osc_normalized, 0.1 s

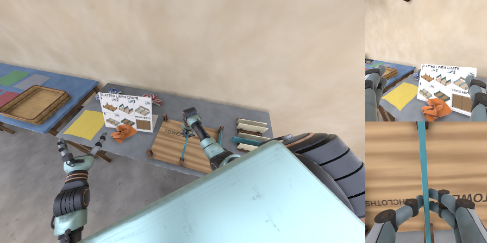R 478 -240 134, -3 3 -100, 65 76 0, 1, tips 0 -9 145, 12 9 147, -12 9 146. L 509 250 434, 99 -11 -5, -11 -98 -17, 126, tips 0 75 145, 12 -74 147, -12 -74 147. Base. Head -25 55. Camera 117 -30 903, 52 -24 -82, -42 -91 0

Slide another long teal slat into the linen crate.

[0.001, -0.001, 0.009, 0.016, 0.011, 0.000, 1.00, 0.000, 0.000, 0.000, 0.000, 0.000, 0.000, 0.000, 0.000, 0.000, 0.002, -0.001, -0.001, 0.000, 0.000, 0.000, -1.00, 0.000, 0.000, 0.000, 0.000, 0.000, 0.000, 0.000, 0.000, 0.000, 0.000, 0.000, 0.000, 0.000, 0.000]
